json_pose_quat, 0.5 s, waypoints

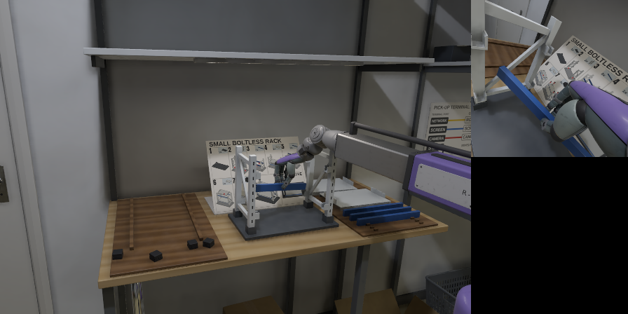R 772 369 145, -8 17 -98, 74 67 5, 7, tips 15 37 122, 21 60 122, 4 58 123, -13 56 119, -28 58 108. Base. Camera -348 678 544, 96 -12 -25, -12 -99 1
{"arm": {"position": [0.772, 0.369, 0.145], "rotation": [0.071, -0.402, -0.911, -0.061], "gripper": 0.007, "thumb": [0.015, 0.037, 0.122], "index": [0.021, 0.060, 0.122], "middle": [0.004, 0.058, 0.123], "ring": [-0.013, 0.056, 0.119], "little": [-0.028, 0.058, 0.108]}, "base": [0.000, 0.000, 0.000]}

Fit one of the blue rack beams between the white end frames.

{"arm": {"position": [0.778, 0.370, 0.148], "rotation": [0.074, -0.416, -0.904, -0.068], "gripper": 0.000, "thumb": [0.013, 0.055, 0.114], "index": [0.021, 0.052, 0.120], "middle": [0.004, 0.049, 0.119], "ring": [-0.012, 0.053, 0.118]}}
